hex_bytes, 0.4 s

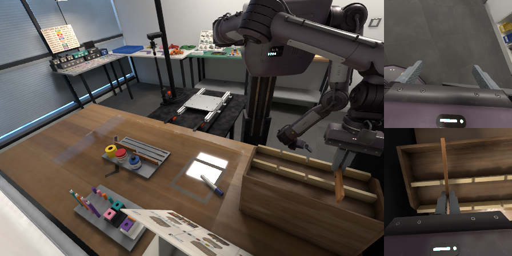R 376 428 333, -9 98 -15, -87 0 48, 5. L 623 853 833, 68 72 14, 54 -36 -77, 110. Base. Camera 1576, -6 60 80, 100 10 0

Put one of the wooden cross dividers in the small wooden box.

7E175C89E800800800FEC801802804800800800000800800800
